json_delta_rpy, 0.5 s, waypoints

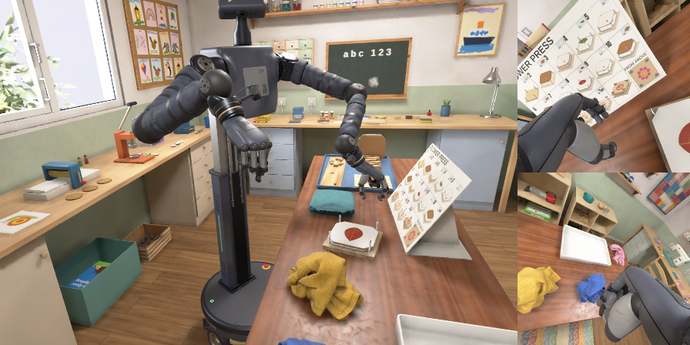R 586 -445 376, 0 0 -100, 100 0 0, 0, tips 21 44 80, 17 48 125, 6 43 74, -10 40 66, -22 39 60. L 558 150 118, 0 1 -100, -82 -57 0, 41, tips 15 -20 124, 23 -78 126, 6 -75 126, -10 -40 66, -21 -39 60. Base. Camera 1089 -901 629, -69 64 -34, 69 73 -5

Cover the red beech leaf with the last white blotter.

{"right": {"position": {"x": -0.2, "y": -0.4, "z": -0.4}, "rotation": {"roll": -0.1, "pitch": 0.0, "yaw": 0.0}, "thumb": {"thumb_x": -0.1, "thumb_y": -0.1, "thumb_z": -0.1}, "index": {"index_x": -0.2, "index_y": -0.2, "index_z": 0.2}, "middle": {"middle_x": -0.1, "middle_y": 0.4, "middle_z": -0.4}, "ring": {"ring_x": -0.2, "ring_y": -0.6, "ring_z": 0.7}, "little": {"little_x": 0.1, "little_y": 0.0, "little_z": -0.1}}, "left": {"position": {"x": -18.7, "y": 125.6, "z": 19.2}, "rotation": {"roll": 0.2, "pitch": 0.1, "yaw": 13.7}, "grip": 0.16, "thumb": {"thumb_x": 0.0, "thumb_y": -12.5, "thumb_z": 0.1}, "index": {"index_x": 0.1, "index_y": 16.4, "index_z": 0.1}, "middle": {"middle_x": 0.0, "middle_y": 13.7, "middle_z": 0.1}, "ring": {"ring_x": -0.1, "ring_y": 0.1, "ring_z": -0.7}, "little": {"little_x": 0.2, "little_y": 0.0, "little_z": 0.1}}, "base": {"forward": 0.1, "left": 0.0, "turn_left": 0.0}}
